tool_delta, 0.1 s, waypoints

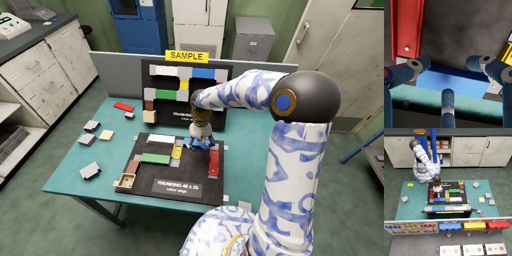R 35 618 437, 1 100 0, -91 1 41, 50, tips 0 -33 147, 29 17 147, -29 16 146. Base. Camera 1553, 0 76 66, 100 0 0

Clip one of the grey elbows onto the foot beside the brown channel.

R500501500501500500499t500500500i500500500m500500500 B500522500
